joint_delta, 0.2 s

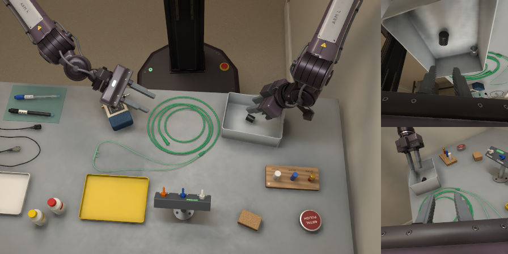R joints 47 70 -59 113 -31 19 -108, 505 -108 975, 31 85 -42, 89 -41 -17, 34. L joints 95 49 -107 82 -71 40 1, 488 200 903, -26 -51 -82, 83 -55 8, 29. Torso joints 701. Camera 1042 14 1950, -42 0 -91, 3 100 -2

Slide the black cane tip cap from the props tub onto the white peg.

L498500499499502500498500
